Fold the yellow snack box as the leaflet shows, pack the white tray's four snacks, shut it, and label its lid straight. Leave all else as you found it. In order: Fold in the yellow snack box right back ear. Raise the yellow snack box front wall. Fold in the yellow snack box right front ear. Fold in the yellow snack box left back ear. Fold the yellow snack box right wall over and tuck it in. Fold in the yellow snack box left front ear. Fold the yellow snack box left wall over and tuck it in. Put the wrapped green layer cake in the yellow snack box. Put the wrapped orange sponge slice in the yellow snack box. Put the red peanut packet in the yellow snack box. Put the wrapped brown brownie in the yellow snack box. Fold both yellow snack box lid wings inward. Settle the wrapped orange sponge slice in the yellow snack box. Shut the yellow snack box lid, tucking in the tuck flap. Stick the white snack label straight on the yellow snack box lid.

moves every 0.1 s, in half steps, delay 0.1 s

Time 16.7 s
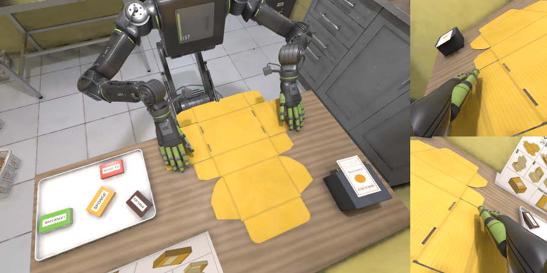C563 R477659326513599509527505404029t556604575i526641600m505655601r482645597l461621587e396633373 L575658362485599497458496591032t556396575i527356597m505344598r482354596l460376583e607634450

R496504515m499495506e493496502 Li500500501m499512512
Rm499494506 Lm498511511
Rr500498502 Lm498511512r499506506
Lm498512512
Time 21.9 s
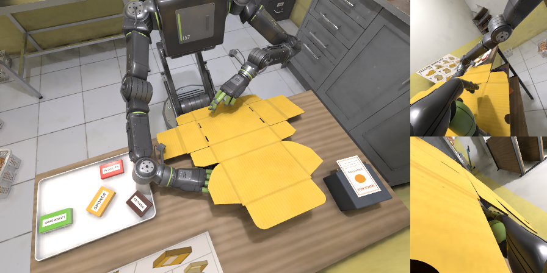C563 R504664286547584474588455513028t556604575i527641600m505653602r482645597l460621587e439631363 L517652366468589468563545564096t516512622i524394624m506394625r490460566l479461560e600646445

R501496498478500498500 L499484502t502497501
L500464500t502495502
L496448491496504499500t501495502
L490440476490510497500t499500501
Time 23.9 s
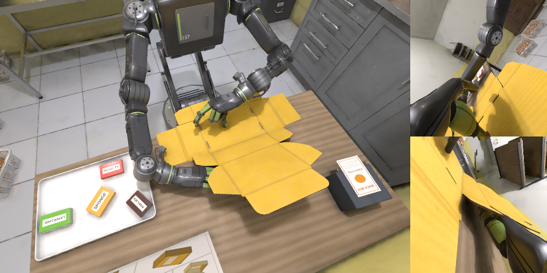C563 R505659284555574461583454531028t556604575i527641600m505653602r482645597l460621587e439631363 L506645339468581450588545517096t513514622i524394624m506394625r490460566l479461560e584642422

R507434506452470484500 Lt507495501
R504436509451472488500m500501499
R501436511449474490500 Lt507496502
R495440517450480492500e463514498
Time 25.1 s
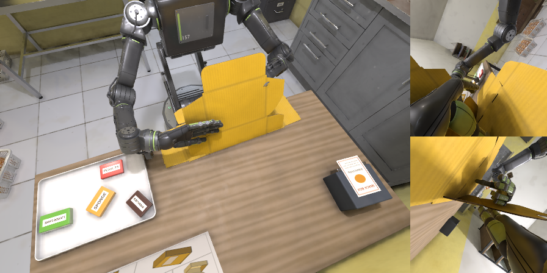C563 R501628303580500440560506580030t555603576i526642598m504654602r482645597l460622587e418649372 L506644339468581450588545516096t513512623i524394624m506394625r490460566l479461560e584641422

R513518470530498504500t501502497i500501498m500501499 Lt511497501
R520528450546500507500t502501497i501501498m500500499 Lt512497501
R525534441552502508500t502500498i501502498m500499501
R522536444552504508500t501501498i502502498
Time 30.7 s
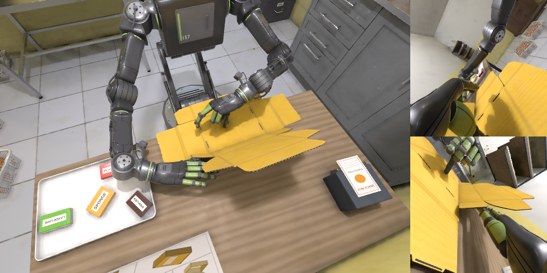C563 R488657289554581476584449518029t555604575i527643597m504653602r482645597l461621588e424634364 L507645339467583454587545519096t513510622i524394624m506394625r490460566l479461560e584641421

R413490521533494516500t500500499 L499522496509502511500
R416492526531494515500 L497524495507502510500
R432496541520492510500t497501500 L497524497508502508500
R453504557511490505500t499501500e424534526 L497524497506502508500
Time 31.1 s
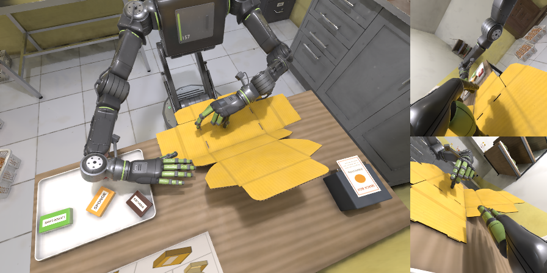C563 R467655296544590501589456510030t557603574i527643597m504653602r482645597l461621588e416627364 L507645338464584460586547522096t513510622i524394624m506394625r490460566l479461560e582640420

R460510570506488502500t496502501e414542538 L497524497506500510500e496516505
R462508583502486499500t499500500e412542546 L497524497507500510500
R464508592501484496500t501499500e414538555 L499526498507502510500
R465512596502484494500e419532558 L497526497507502510500
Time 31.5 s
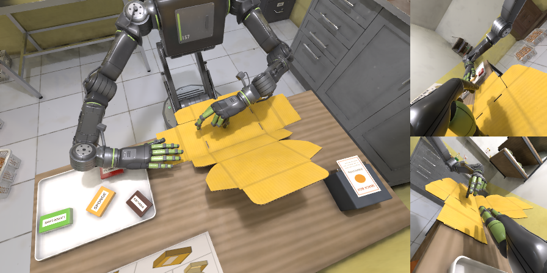C563 R459656311543590507589457515028t553605574i527643597m504653602r482645597l461621587e402634371 L507645337463586464585547525096t514510622i524394624m506394625r490460566l479461560e582639419

R465514596504484493500e423518559 L497526495507500510500
R466520597505484491500t501500500e428514563 L497526495507500510500
R469524595505486489500e434510564 L497526497507502510500
R469528595506486487500e438502566 L497526497509502511500
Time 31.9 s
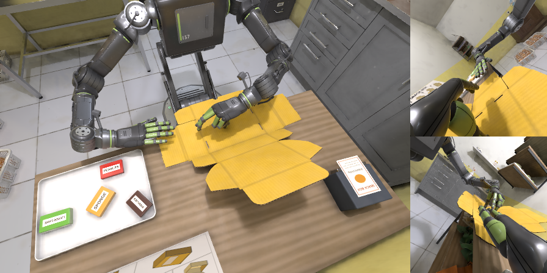C563 R451660332545588513585453525030t555604574i527643597m504653602r482645597l461621587e384639384 L508645336461587469584547528096t514510622i524394624m506394625r490460566l479461560e581638418

R473532590506486485500e445494561 L497526497507500510500
R479546581506488485500 L499526498507500510500
R490564566506492485500 L499528498507500510500
R504582545506496485500 L497526495507500510500
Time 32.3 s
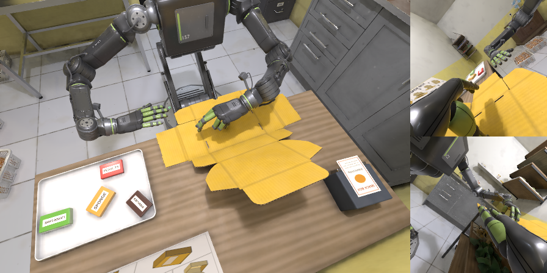C563 R445667352552583521577444531029t556604574i527643597m504653602r482645597l461621587e372638398 L508645336459588474583547530096t514510622i524394624m506394625r490460566l479461560e580637416

R527582530506500487500 L497528497507500510500
R560552531504502493500 L497528497507500510500
R585518539503504497500e508522508 L499528498507500510500
R596500544500506500500e505514505 L499528498509500511500
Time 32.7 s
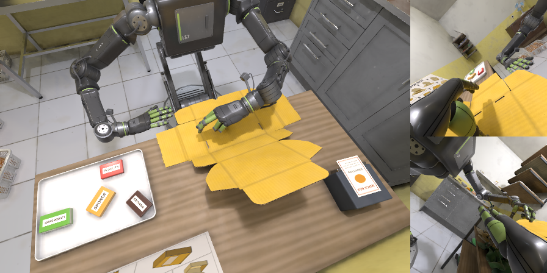C563 R454682362560577524571436529029t556604574i527643597m504653602r482645597l461621587e374647403 L508645335457588480582547534096t515510622i524394624m506394625r490460566l479461560e578636415

R598496544500508500500e510518503 L497528497507500510500
R598492542500508500500e515522500 L497526497507500510500
R596492542500508500500e520526495 L496526499507500510500
R596492542500508500500e527528491 L496526499507498510500
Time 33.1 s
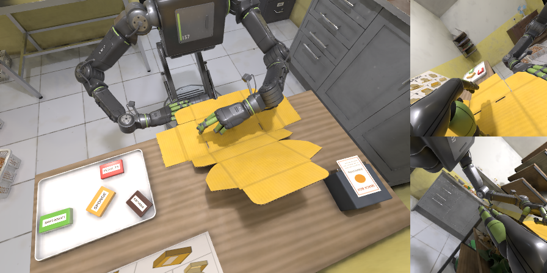C563 R475682372560577521573436525029t556604574i527643597m504653602r482645597l461621587e377652402 L509645334455588486581547537096t515510622i524394624m506394625r490460566l479461560e576635413

R585492539499506498500e527526491 L496526499506498510500
R548494522499504498500
hold
R501498498
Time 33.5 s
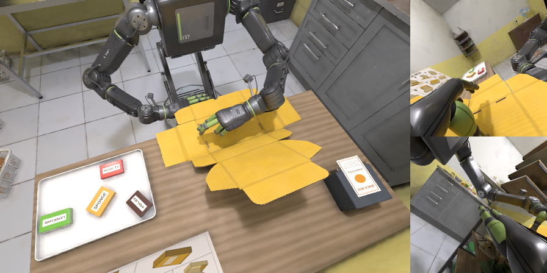C563 R489681378561577519573436523029t556604574i527643597m504653602r482645597l461621587e381655401 L509645334454588489580547539096t515510622i524394624m506394625r490460566l479461560e576635413

hold
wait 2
R501502496
R502502494
hold
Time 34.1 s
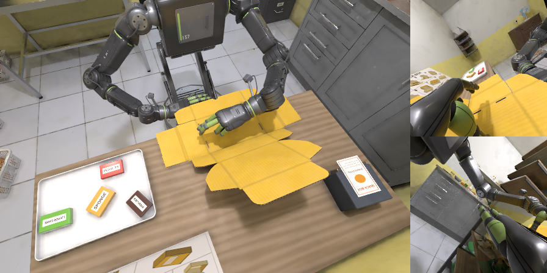C563 R489681378562576519573435523029t556604574i527643597m504653602r482645597l461621587e381655401 L509645334454588489580547539096t515510622i524394624m506394625r490460566l479461560e576635413

hold
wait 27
R501478504500502500500
R500454508500504500500
R499444502499502502500
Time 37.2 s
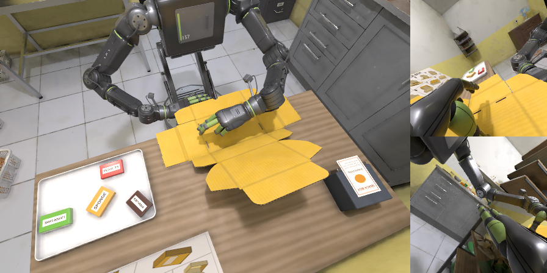C563 R489679378562576518573436522029t556604574i527643597m504653602r482645597l461621587e381655401 L509645334454588489580547539096t515510622i524394624m506394625r490460566l479461560e576635413

R502444492
R503446482498498506500
R503446474497498510500l500501498
R505450466495496511500r500502498l499503495
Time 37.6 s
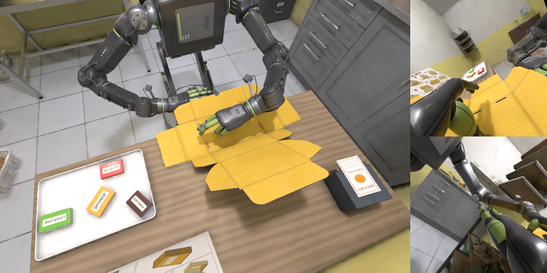C563 R489667376558579518576439522029t556604574i527643597m504653602r482644598l462619590e380648395 L509645334454588489580547539096t515510622i524394624m506394625r490460566l479461560e576635413

R505456460494494513500r500501500l498505494
R507466454494496515500l497505493
R510476449494496513500r500499501l496505492e533482457
R511492445495498511500l496505492
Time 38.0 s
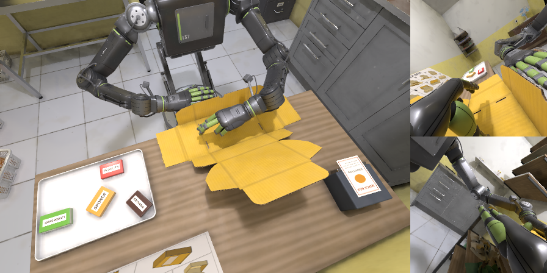C563 R490660369550585517580447527029t556604574i527643597m504653602r482646597l463620590e385645388 L509645334454588489580547539096t515510622i524394624m506394625r490460566l479461560e576635413

R513506446497500512500r500500499l495505492
R514520450497502512500r500499500l495504492
R513528456497502510500r500499500l494503493
R508522471r500503496l494502494
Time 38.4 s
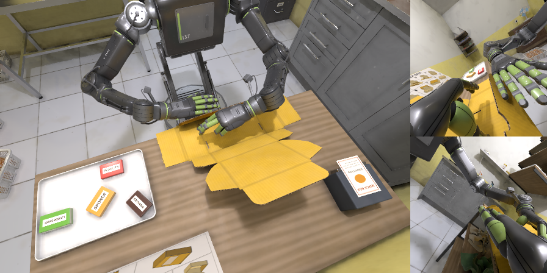C563 R492660358543589515584455530029t556604574i527643597m504653602r483642602l463623586e392644381 L509645334454588489580547539096t515510622i524394624m506394625r490460566l479461560e576635413

R502508492501504504500l493502494
R490488526501508502500l494500496
R480472557502514501500l494502493
R472464571500522506500l496502494
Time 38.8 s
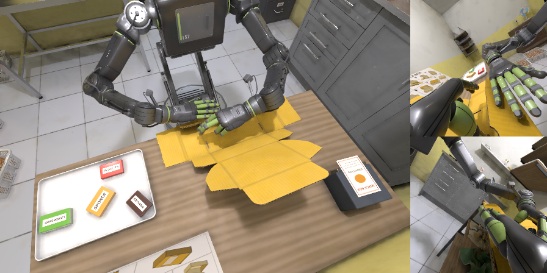C563 R492661357541590513586457529029t556604574i527643597m504653602r483641602l459625582e392644381 L509645334454588489579547539096t516510622i524394624m506394625r490460566l479461560e576635413

R466462563500530515500l497502494
R453454533501534519500l499501498
R443446496501534519500
R439442481503536519500l503498504
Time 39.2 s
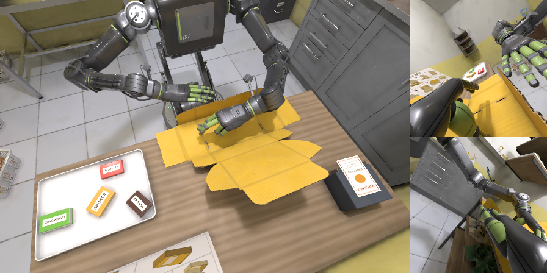C563 R484652369534594504593465511029t556604574i527643597m504653602r483641602l455627576e378633388 L509645334454588489579547539096t515510622i524394624m506394625r490460566l479461560e576635413

R440444479502536521500r499504495l504497507
R438444478502534523500
R441448475501534519500r499503496l502498504 L497520503
R449472459498528506500r500499500l501498503 L503482505493494504500
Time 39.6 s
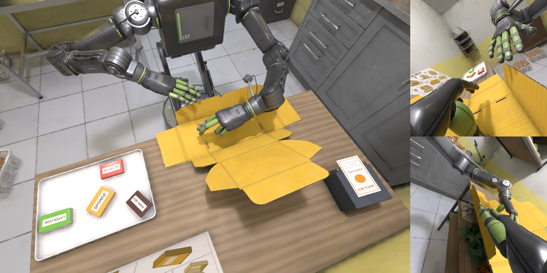C563 R469640365519598498597481485029t556604574i527643597m504653602r483642601l459625582e370620393 L509645334454588489580547539096t515510622i524394624m506394625r490460566l479461560e576635413

R458498444498522493500 L514442508485486500500
R461510441495520488500r500503495 L543432510487466496500t499501501
R462510444494518486500l500500501 L569458513496450493500t497503500
R467508441494518486500 L582480513504442495500
